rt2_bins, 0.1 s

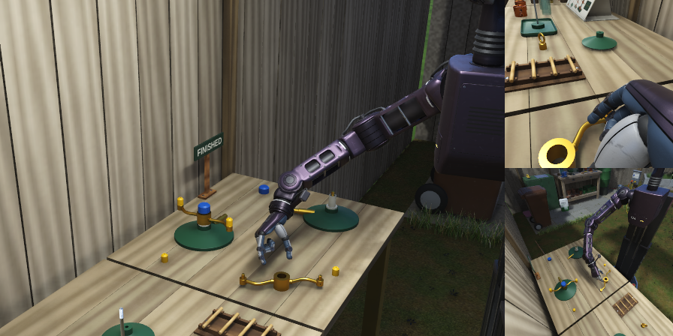R 462 -6 66, -40 47 -79, 76 65 0, 39, tips 12 4 104, 12 74 105, 5 36 62, -8 34 55, -18 33 50. Base. Camera 185 1286 849, 24 -89 -38, -96 -27 3

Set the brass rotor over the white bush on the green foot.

0 128 128 128 128 128 128 133 128 128 128 128 128 128 128 128 128 128 128 128 128 128 128 128 128 128
